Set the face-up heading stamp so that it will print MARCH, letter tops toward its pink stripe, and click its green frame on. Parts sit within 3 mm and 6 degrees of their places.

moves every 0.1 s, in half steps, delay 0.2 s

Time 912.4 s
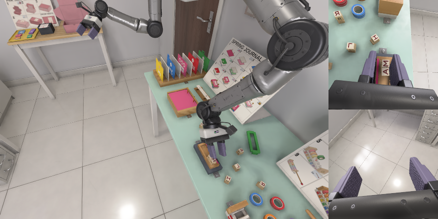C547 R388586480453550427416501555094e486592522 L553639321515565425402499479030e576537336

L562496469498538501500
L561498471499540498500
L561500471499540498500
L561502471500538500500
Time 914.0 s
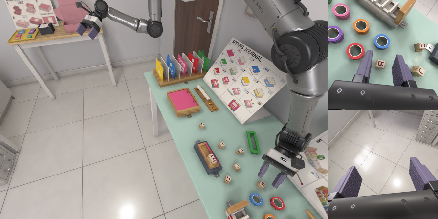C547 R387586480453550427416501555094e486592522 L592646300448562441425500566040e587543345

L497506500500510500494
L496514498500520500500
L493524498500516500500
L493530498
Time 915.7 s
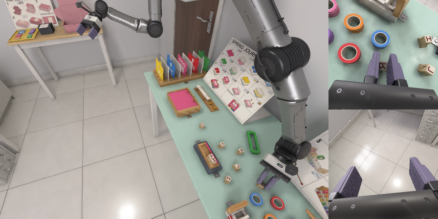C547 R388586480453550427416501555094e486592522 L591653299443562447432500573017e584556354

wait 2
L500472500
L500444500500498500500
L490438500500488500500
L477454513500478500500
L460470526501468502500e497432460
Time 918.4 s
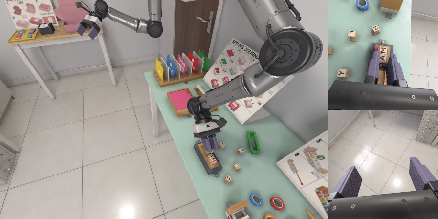C547 R388586480453550427416501555094e486592522 L547639328525562426405500468017e575543338

hold
L500502500501500494500
L499506498505500486500
L497510500507500482500
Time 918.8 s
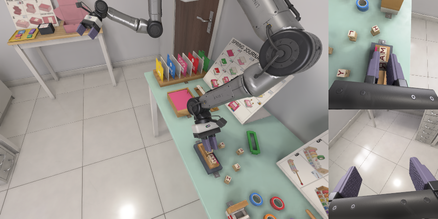C547 R388586480453550427416501555094e486592522 L547639328526562426405500467017e575543338

L497510500
L500512500502500496500
L502512499e490506500
L500512500
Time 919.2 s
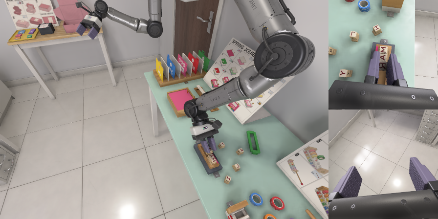C547 R387586480453550427416501555094e486592522 L547641328531562428406510467017e573545339

L498510501
L500510503
L500506500
L499504498498502501500
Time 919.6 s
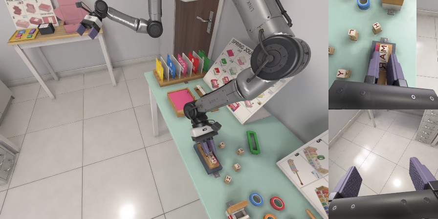C547 R387586480453550427416501555094e486591522 L547644328532562428406510467017e571547339

L499506498498502504500
L503508500497500510500
L504508499495500514500
L505506496495500514500
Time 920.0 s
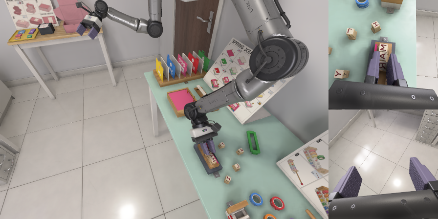C547 R388586480453550427416501555094e486592522 L546645328530562427406508468017e571548340

L503504498
hold
L500502500
hold
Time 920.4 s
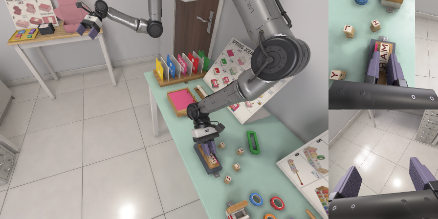C547 R388586480453550427416501555094e486592522 L547646327525562426405500468017e572548340

hold
L500500500500500500512
hold
hold
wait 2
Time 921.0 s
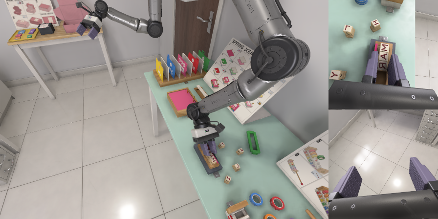C547 R388586480453550427416501555094e486592522 L547646327525562426405500468026e572548340

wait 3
L500480500
L501462504500502500511
L502460529501512502500
L501470560504524502500
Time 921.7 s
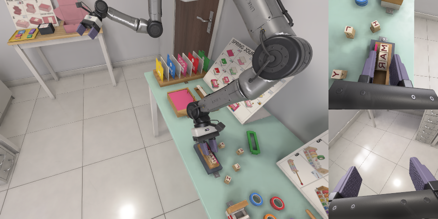C547 R387586480453550427416501555094e486592522 L547644328525562426405500468029e573547340

L502482587507532502500
L502492600508536501500
L503500604507538499500
L502508607507538499500
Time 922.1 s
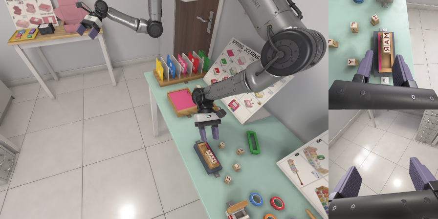C547 R388586480453550427416501555094e486592522 L548638344508566425401500489040e577544340

L502518607508538501500
L503526599508536501500
L501534570507528499500e492538526
L498538540504520499500
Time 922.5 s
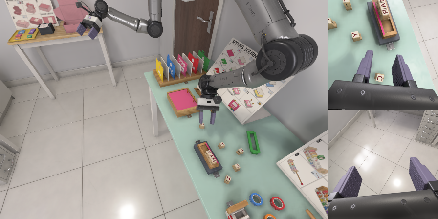C547 R388586480453550427416501555094e486592522 L548640364490570429401500514040e579549344

L495526514502512499500
L501510504502504499500
hold
hold
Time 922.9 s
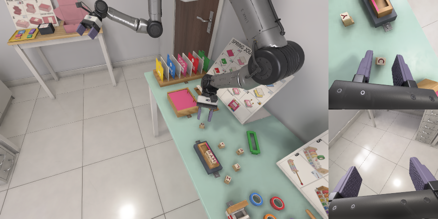C547 R387586480453550427416501555094e486592522 L548646372481571433404500527040e577556349

L498518494500496500494
L496538488500494500500
L495538491
L499524496
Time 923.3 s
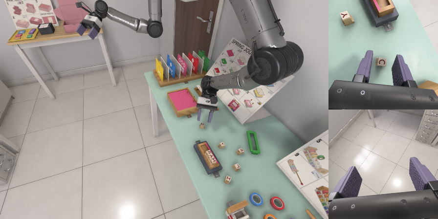C547 R388586480453550427416501555094e486592522 L548650370483572432403500524040e576558350

L502512499
hold
hold
hold
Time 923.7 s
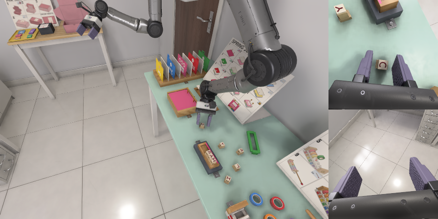C547 R388586480453550427416501555094e486592522 L548654370483572432403500524040e576559351

L500500500500500500464
hold
hold
hold
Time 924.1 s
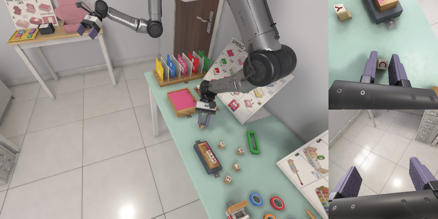C547 R388586480453550427416501555094e486592522 L548654370483572432403500524020e576559351

hold
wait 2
L500470500
L499442496500498500500
L500436477500488500500
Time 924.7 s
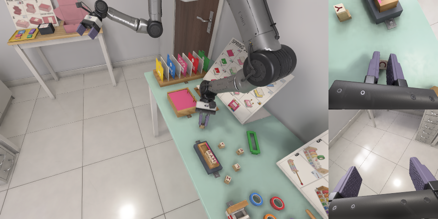C547 R388586480453550427416501555094e486592522 L547653370483572432403500524017e576559351

L500446457500478500500
L497458437500470500500
L496468420500466500500
L494478411500464500500
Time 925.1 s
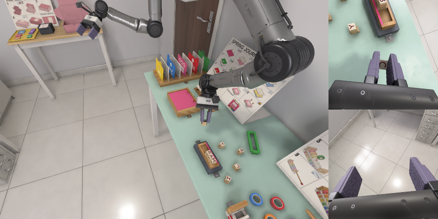C547 R388586480453550427416501555094e486592522 L547641364491572431401500513017e578551345

L496486410500464500500
L496496410500464500500
L494504414500466500500
L494512434500472500500
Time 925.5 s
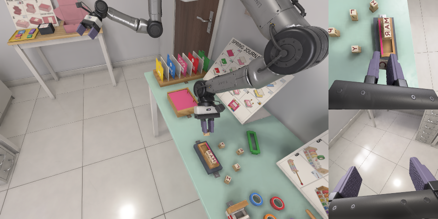C547 R388586480453550427416501555094e486592522 L546637343512572432401500483017e578540338

L497518457500480500500
L499514483500488500500
L499506496
L500500500
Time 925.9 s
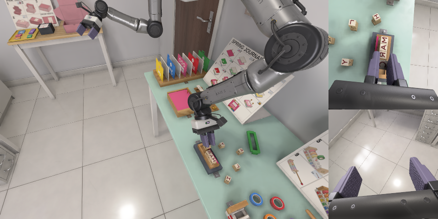C547 R388586480453550427416501555094e486592522 L546639332522572434405500468017e576540337

hold
L500500500500500497500
L500504500503500490500e488504497
L497508500507502482500
L497510500506502485500
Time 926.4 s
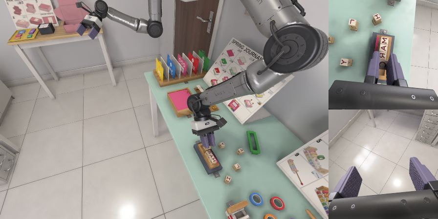C547 R388586480453550427416501555094e486592522 L546640332523572435406501467017e575540337

L500512500504500492500
L502512499
L500512500
L498512501
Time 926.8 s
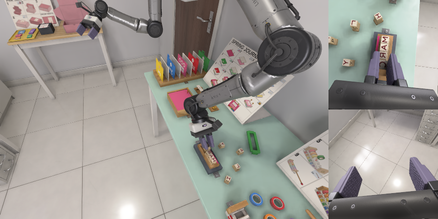C547 R388586480453550427416501555094e486591522 L545642332529572437406511468017e573542337

L500510500
L499508498
L497506500498500501500
L498504501498500504500
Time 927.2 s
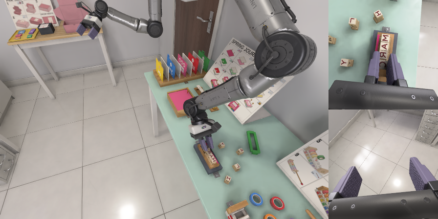C547 R388586480453550427416501555094e486591522 L545644332530572437406511468017e572544338

L503506500498500507500
L505506496495500514500
L505508496494500515500
L503506498497500510500
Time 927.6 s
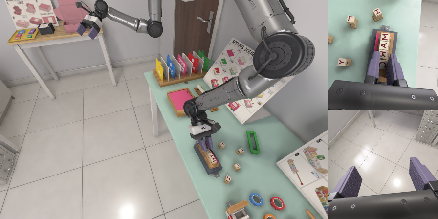C547 R388586480453550427416501555094e486591522 L545645332528572436406508468017e572545338

L502504499
hold
hold
L502502499500500500512
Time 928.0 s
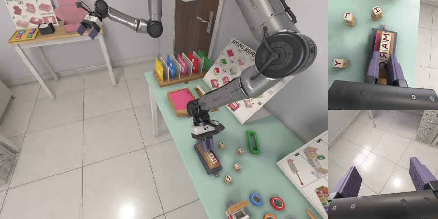C547 R387586480453550427416501555094e486591522 L546647332522572435405500468017e573545339

hold
hold
hold
hold
hold
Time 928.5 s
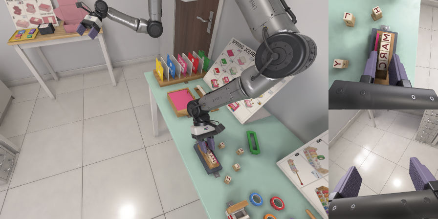C547 R388586480453550427416501555094e486591522 L546647332522572435405500468029e573545339

L500480500
L502462496500498500511
L509460483501488502500
L518470471504478502500
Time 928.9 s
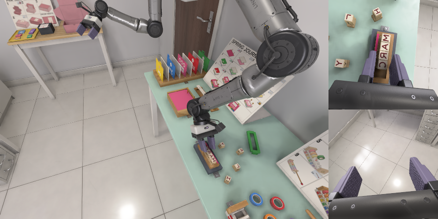C547 R388586480453550427416501555094e486591522 L546643332523572435406500467029e574542337

L527480456504470502500
L531490448504466502500
L533496444505464504500
L534502446505464504500
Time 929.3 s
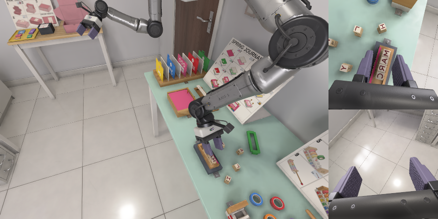C547 R388586480453550427416501555094e486591522 L550639325532574441412500452040e576536335

L534506446505464504500
L534512449505466504500
L533520451504466505500
L531528458504466505500
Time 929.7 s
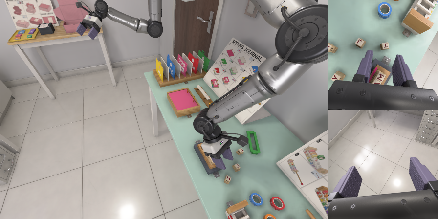C547 R388586480453550427416501555094e486591522 L557639313545577455428500430040e576532333

L521532471504472505500
L513528485502480503500
L506516495
hold
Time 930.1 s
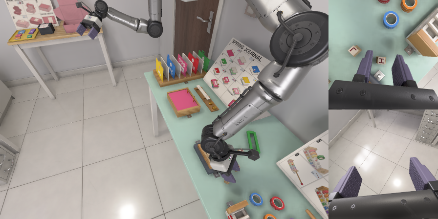C547 R388586480453550427416501555094e486591522 L563646305551580468447500415040e574536334

L500500500500500500500
hold
L502504499500500500494
L505520496
L511536494
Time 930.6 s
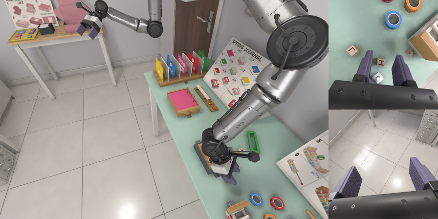C547 R388586480453550427416501555094e486591522 L564647305551580469448500414040e574537334

L508536497
L504526499
L500512497
hold
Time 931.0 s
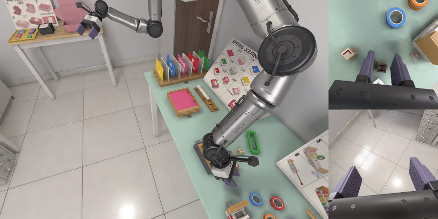C547 R388586480453550427416501555094e486591522 L565653304552580469448501414034e572542337

hold
L500500500499500498466
hold
hold
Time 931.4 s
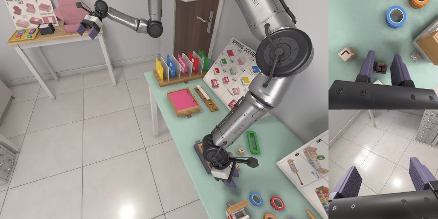C547 R388586480453550427416501555094e486591522 L565654303552580469448500414034e572544337

hold
hold
hold
hold
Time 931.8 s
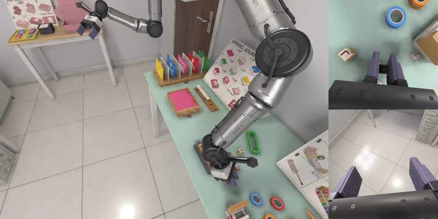C547 R388586480453550427416501555094e486591522 L565654303552579469448500414017e571544337

hold
L500470500
L500446500500498500500
L502450499500488500500
L499470506500476500500
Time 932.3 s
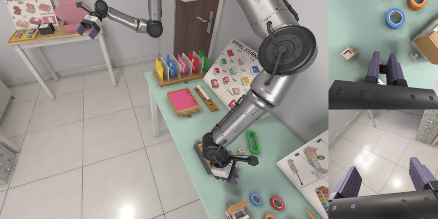C547 R387586480453550427416501555094e486591522 L565648304552579469448500414017e574539335

L495482514500468500500
L495484516500462500500
L493484518502462499500
L492486522502462499500
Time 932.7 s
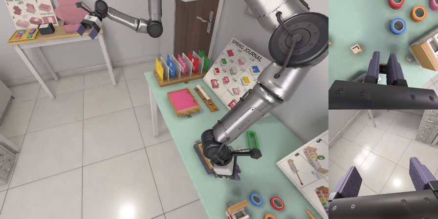C547 R387586480453550427416501555094e486591522 L565644305557580479465500406017e574536334

L490490523500462500500
L491492525500462500500
L490492523500462500500
L490492523500462500500e494496495
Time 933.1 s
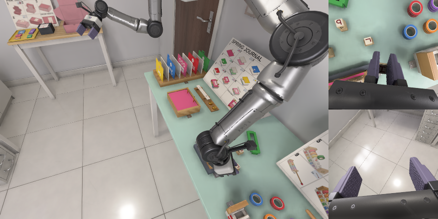C547 R388586480453550427416501555094e486591522 L563641311561579498496500400017e574536334

L488492524500462500500
L487492523500462500500
L488494524500462500500
L488496524501462502500
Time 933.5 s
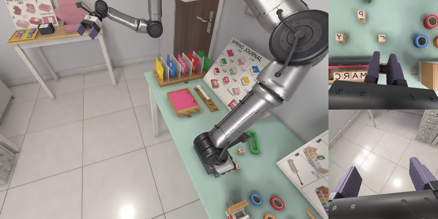C547 R388586480453550427416501555094e486592522 L560639315559580515524500403017e573535333

L487496525501462502500
L486494524500462500500
L487496523500462500500
L487496523500462500500
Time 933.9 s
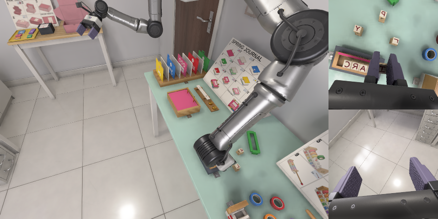C547 R388586480453550427416501555094e486592522 L557638321552580530551500414017e573535333

L486496524500462500500
L484496522500462500500
L486498524500462500500
L486498524501462502500
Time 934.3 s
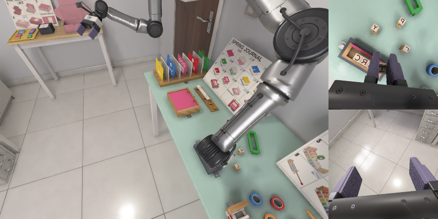C547 R388586480453550427416501555094e486592522 L555637325543580542570500429017e574535333

L484498522501464502500
L486498521500464500500
L484500522500462500500
L484500522500462500500
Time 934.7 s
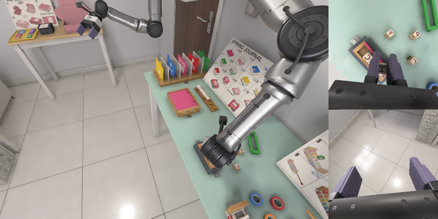C547 R388586480453550427416501555094e486592522 L551637331528580553589500454017e577533334

L484500522500462500500
L484500522500462500500
L486502521500462500500
L485502519501462502500
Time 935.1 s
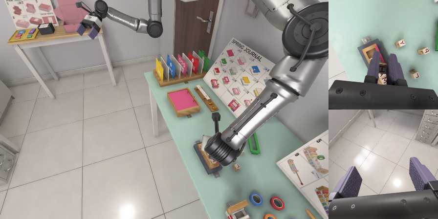C547 R388586480453550427416501555094e486592522 L548637335514580559597500477017e579532334

L483504521501462502500
L483506518500462500500
L485508517500462500500
L487510515500464500500
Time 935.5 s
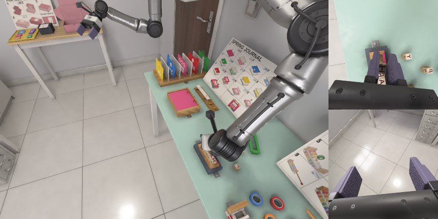C547 R388586480453550427416501555094e486592522 L544638340495580560600500509017e582531335

L490510513500470500500
L493510508500478500500
L497506502500488500500
hold
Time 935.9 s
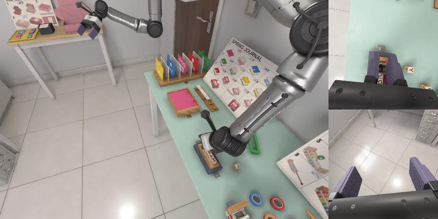C547 R388586480453550427416501555094e486592522 L542640343481580558595500531017e584531337

hold
L502502499501500494500
L499506498503500488500
L499510498505502484500
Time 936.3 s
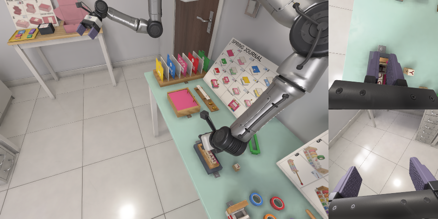C547 R388586480453550427416501555094e486592522 L542640342482580557594498533017e584532337

L497510500505502486500
L498510501
L500512500500500500500
L501512502
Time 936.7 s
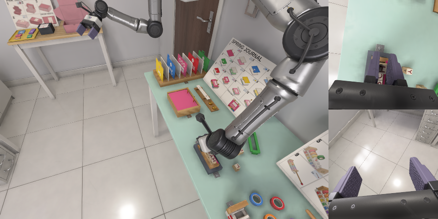C547 R387586480453550427416501555094e486592522 L542642342489579560594489532017e581534337

L500512500
L499510498
L499506498
L499504498498500501500
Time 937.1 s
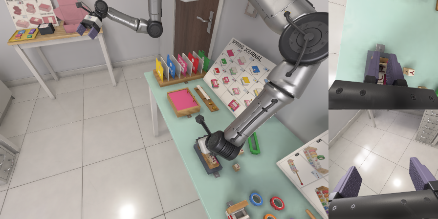C547 R388586480453550427416501555094e486592522 L542645342488579560594490532017e581537338

L500506500498500504500
L501508502497500510500
L504508502497500515500
L504506499495500514500
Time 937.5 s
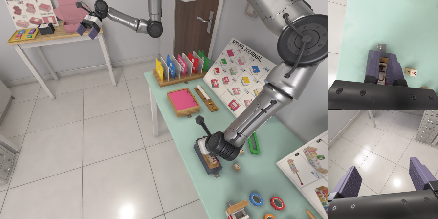C547 R388586480453550427416501555094e486592522 L542646342487580559594492532017e581538338

L502506499
hold
hold
hold
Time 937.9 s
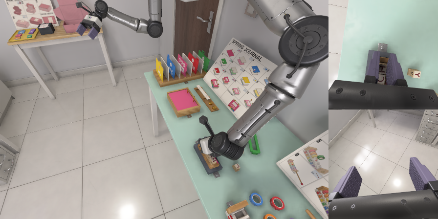C547 R388586480453550427416501555094e486592522 L542647342481580557595500532017e583539340

L500502500500500500512
hold
hold
hold
hold
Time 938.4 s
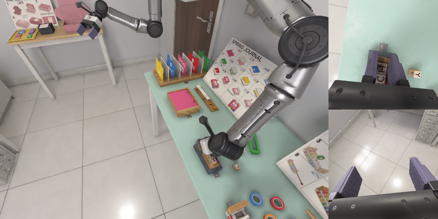C547 R388586480453550427416501555094e486592522 L542648342481580557595500532029e582539340

hold
L500480500
L506462501500502500537
L534458499504508502500e508454481
L567466501507516502500
